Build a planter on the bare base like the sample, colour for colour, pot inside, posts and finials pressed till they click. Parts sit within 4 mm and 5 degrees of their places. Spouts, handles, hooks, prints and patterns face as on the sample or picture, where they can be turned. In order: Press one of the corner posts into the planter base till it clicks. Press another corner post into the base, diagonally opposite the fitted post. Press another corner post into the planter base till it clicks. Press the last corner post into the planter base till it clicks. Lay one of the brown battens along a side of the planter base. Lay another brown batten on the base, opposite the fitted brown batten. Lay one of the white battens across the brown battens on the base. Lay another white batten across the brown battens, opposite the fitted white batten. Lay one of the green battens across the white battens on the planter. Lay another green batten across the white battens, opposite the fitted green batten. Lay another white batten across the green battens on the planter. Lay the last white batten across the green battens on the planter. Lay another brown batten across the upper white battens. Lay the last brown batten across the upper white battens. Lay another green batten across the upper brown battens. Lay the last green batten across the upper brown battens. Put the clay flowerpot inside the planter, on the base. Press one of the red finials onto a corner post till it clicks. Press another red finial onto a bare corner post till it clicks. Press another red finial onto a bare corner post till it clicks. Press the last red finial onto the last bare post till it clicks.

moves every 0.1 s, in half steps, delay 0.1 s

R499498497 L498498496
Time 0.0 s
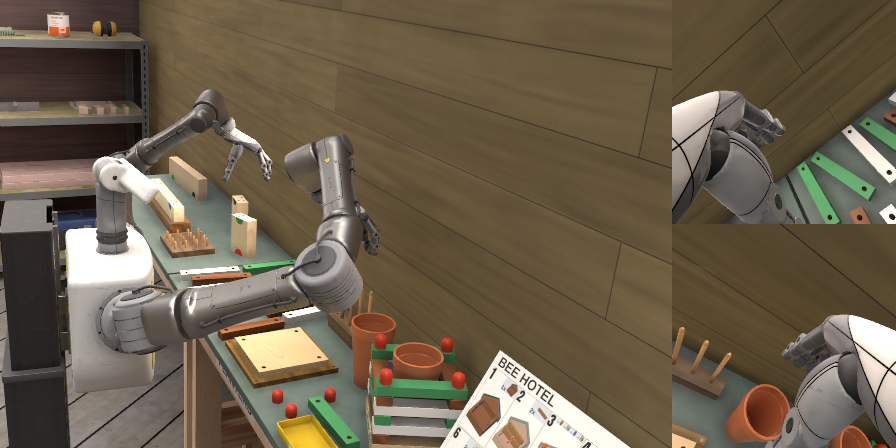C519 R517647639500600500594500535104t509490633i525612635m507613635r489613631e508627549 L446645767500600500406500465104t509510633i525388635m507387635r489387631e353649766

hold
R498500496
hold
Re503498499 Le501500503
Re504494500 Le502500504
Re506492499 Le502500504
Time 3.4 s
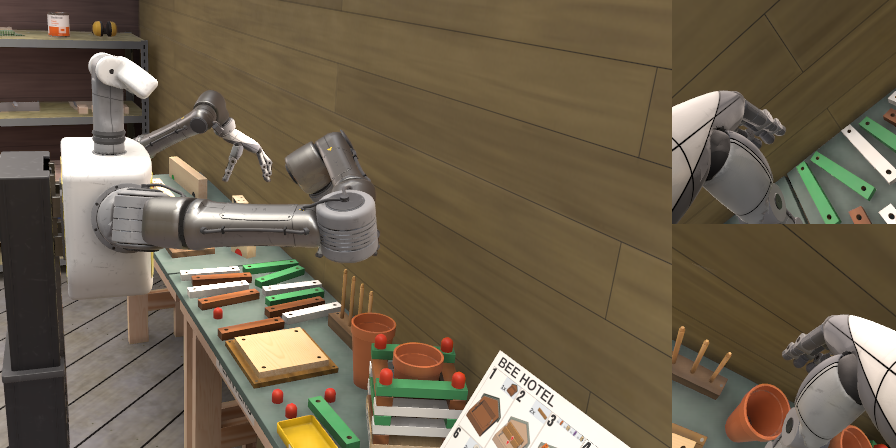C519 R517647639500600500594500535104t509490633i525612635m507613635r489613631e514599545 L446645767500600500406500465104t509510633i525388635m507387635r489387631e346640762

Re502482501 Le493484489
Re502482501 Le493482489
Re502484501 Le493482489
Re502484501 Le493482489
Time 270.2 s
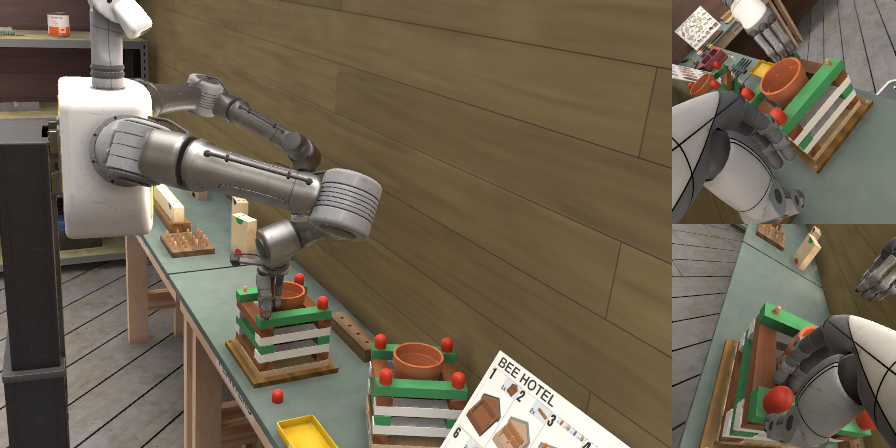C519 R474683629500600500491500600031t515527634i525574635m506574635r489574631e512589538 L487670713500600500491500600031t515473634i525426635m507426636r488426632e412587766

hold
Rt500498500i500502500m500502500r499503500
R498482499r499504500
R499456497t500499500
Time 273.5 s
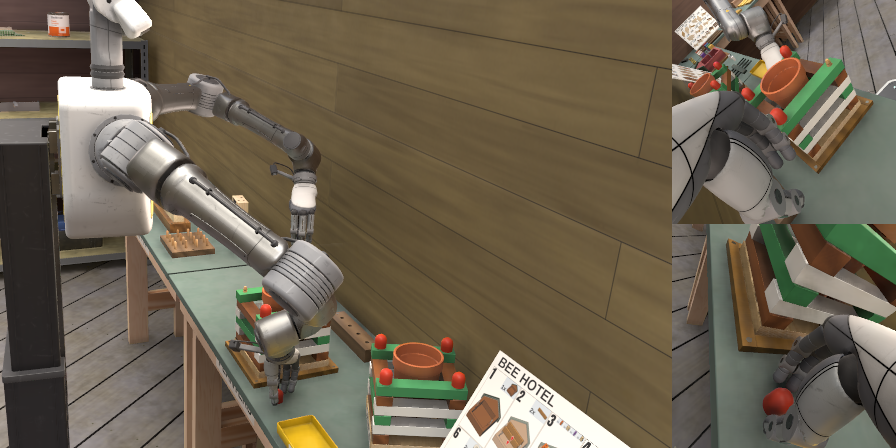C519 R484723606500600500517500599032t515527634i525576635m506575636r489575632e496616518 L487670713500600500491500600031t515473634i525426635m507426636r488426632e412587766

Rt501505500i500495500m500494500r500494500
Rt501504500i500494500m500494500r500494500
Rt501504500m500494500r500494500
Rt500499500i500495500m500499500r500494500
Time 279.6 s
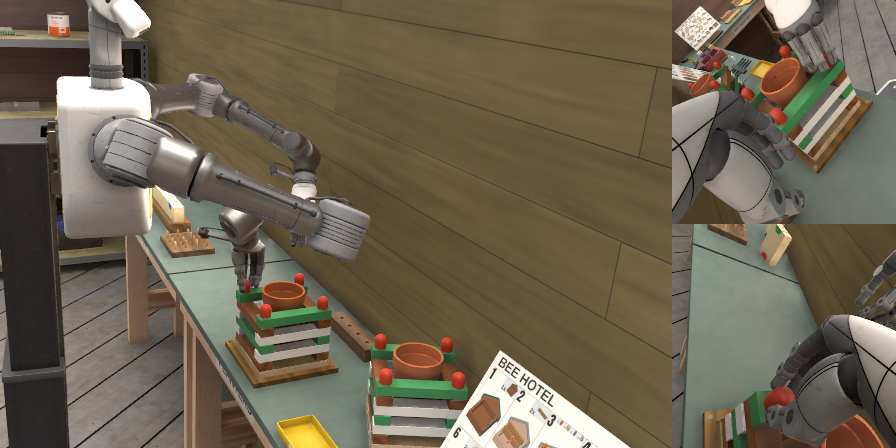C519 R458683661500600501517499599016t516535634i524566635m505567635r489561632e511613572 L487671713500600500491500600031t515473634i525426635m507426636r488426632e412587765

Rt503527490i498484494m501491497
R499506497t500506498i499496499m500498499
R499500497t500499500i499501500m500499500
R499500497i499501500m499500500r500501500
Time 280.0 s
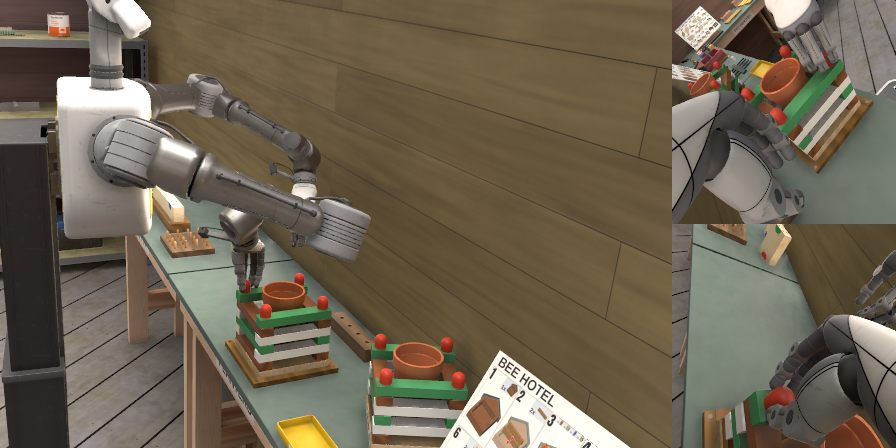C519 R458683661500600500517500599018t516533634i525566635m505568635r489561632e511613572 L487671713500600500491500600031t515473634i525426635m507426636r488426632e412587765

Rt500501500i499501500m500501500
Rt500501500i499501500r500502500
Rt500498500i499503500m500504500r500504500
Rt499494500i499507500m501507500r500508500
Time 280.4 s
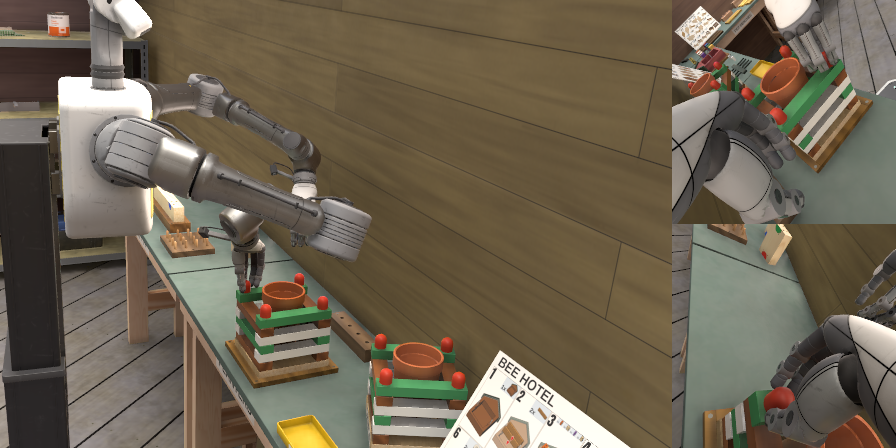C519 R458683661500600500517500599021t515532634i524569636m505570635r489563632e511612572 L487670713500600500491500600031t515473634i525426635m507426636r488426632e412587766

Rt499494500i500508500m501508500r500510500
Rt499497500i501505500m501503500r500509500
Ri501501500m501499500
Ri501499500
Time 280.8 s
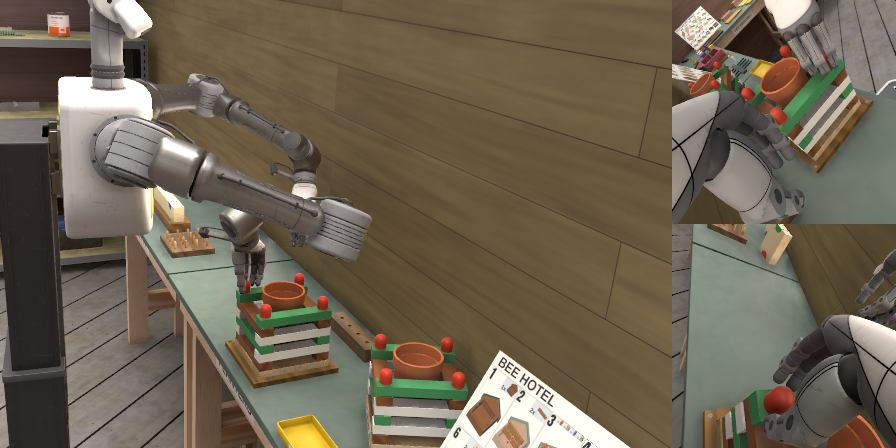C519 R458683661500600500517500599033t515526634i525576636m506575635r489574632e511613572 L487671713500600500491500600031t515473634i525426635m507426636r488426632e412587766

hold
Ri500499500
hold
R499490497t500497500i500503500m500503500r500503500
R499468497t499494500i500507500m500507500r500507500
R503448490t499491500i500510500m500510500r500510500
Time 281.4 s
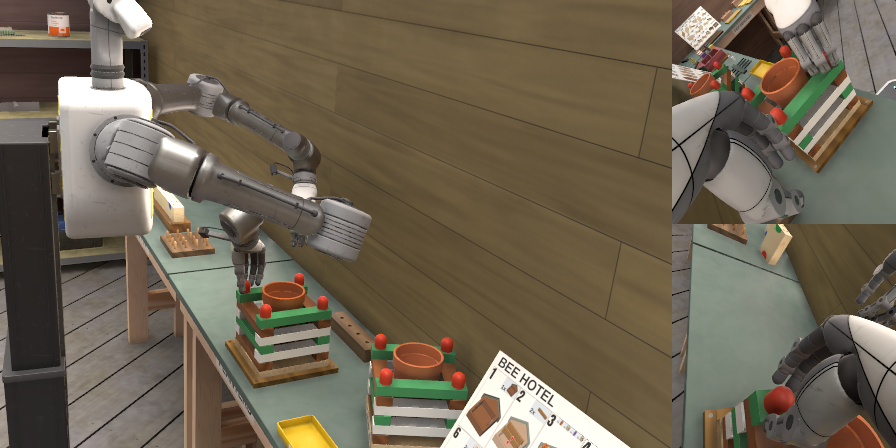C519 R458682661500600500517500599034t514525634i525576636m507576635r489576632e511611572 L487671713500600500491500600031t515473634i525426635m507426636r488426631e412587766

R516444463t498490500i500510500m500511500r500511500
R530450432t498489500i500510500m500511500r500511500
R540464410t498489500i500511500m500511500r500511500
R544474401t498489500i500511500m500511501r500511499
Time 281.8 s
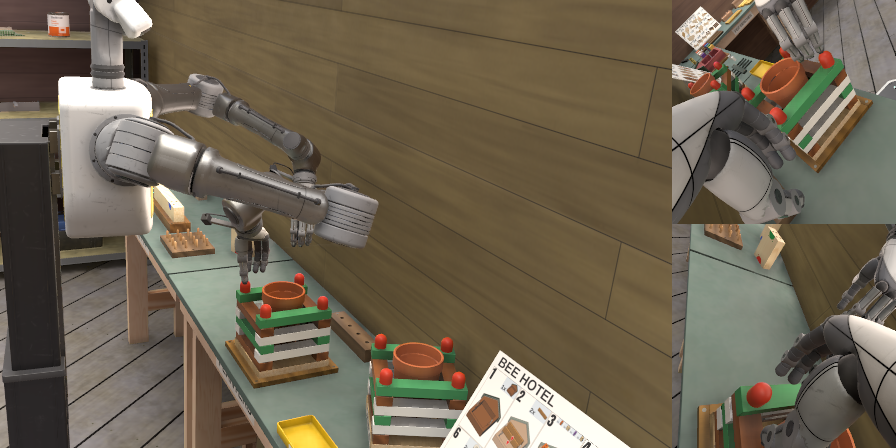C519 R463671652500600501517499599060t512513634i525589636m507589635r489590632e514600559 L487671714500600499491501600031t515473634i525426635m507426636r488426631e412587766

R544480401t499492500i500508500
R544480401m500504500
R544480401r500501500
R544480401
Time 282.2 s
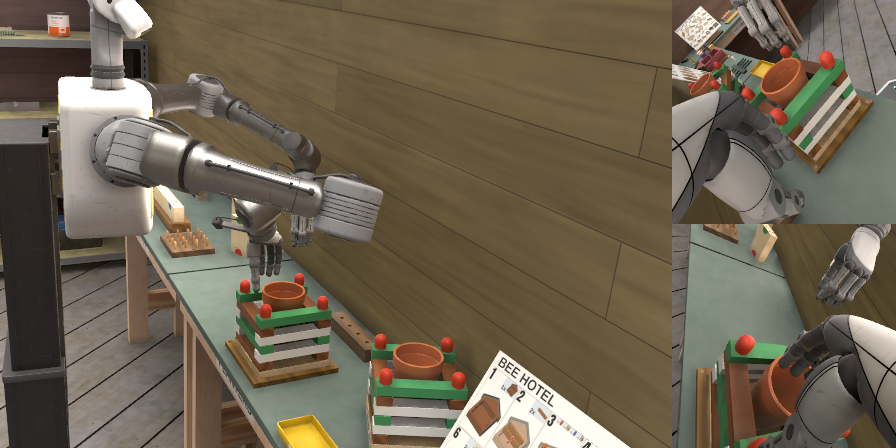C519 R472667632500600501517499599079t511504634i525598636m507598636r489599631e511587533 L487670713500600500491500600031t515473634i525426635m507426636r488426631e412587766

R545480404
R545480404
R544482406
R540482413
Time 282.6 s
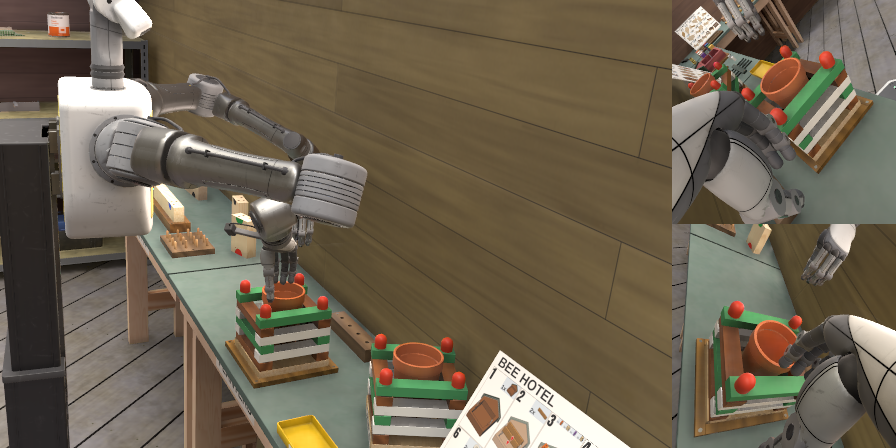C519 R482663613500600501517499599079t511503634i525599636m507599635r489599631e500572511 L487670713500600500491500600031t515473634i525426635m507426636r488426632e412587766

R533486431
R520490454
R509496480
hold
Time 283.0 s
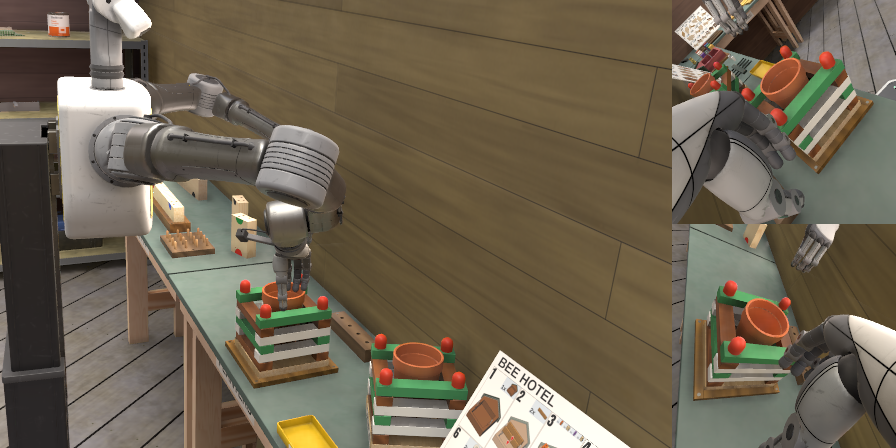C519 R488660600500600501517499599079t511503634i525599636m507599635r489599631e491564502 L487670713500600500491500600031t515473634i525426635m507426636r488426632e412587766

R497500501
hold
hold
hold
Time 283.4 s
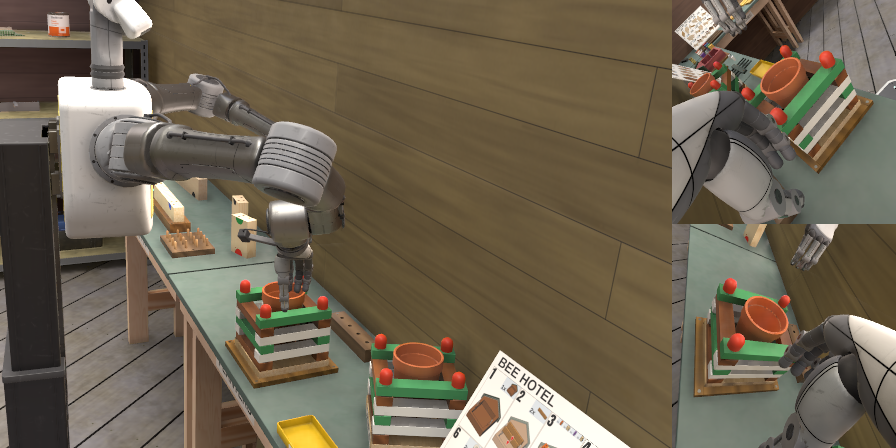C519 R488660600500600500517500599079t511503634i525599636m507599635r489599631e491564502 L487670713500600500491500600031t515473634i525426635m507426636r488426632e412587766

hold
hold
hold
hold
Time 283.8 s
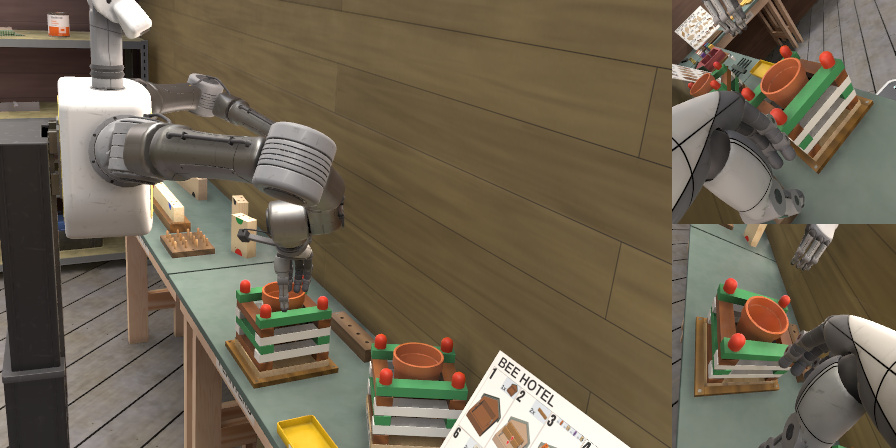C519 R488660600500600500517500599079t511503634i525599636m507599635r489599631e491564502 L487670713500600500491500600031t515473634i525426635m507426636r488426632e412587766

hold
hold
hold
hold
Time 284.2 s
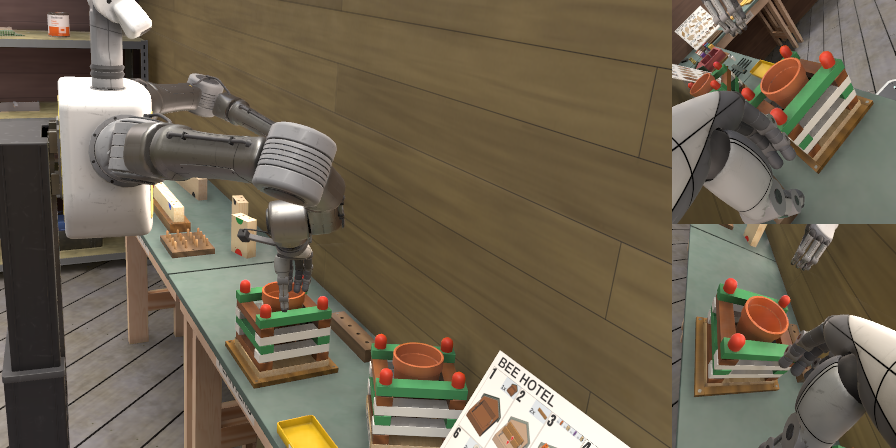C519 R488660600500600500517500599079t511503634i525599636m507599635r489599631e492564502 L487670713500600500491500600031t515473634i525426635m507426636r488426632e412587766

done
